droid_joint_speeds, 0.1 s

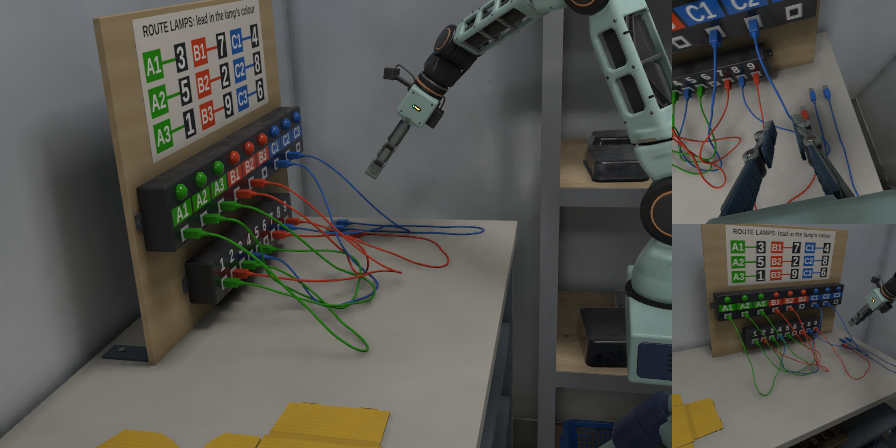R joints 12 17 -26 100 46 45 -69, 578 -236 172, 58 7 -81, 12 -99 0, 27. Torso joints 256. Base. Camera 145 1249 570, 32 -89 -32, -95 -31 -7

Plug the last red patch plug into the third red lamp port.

[0.40, 0.42, -0.09, -0.18, 0.50, 0.26, -0.82, 0.80, -0.006, 0.000, 0.000, 0.00]
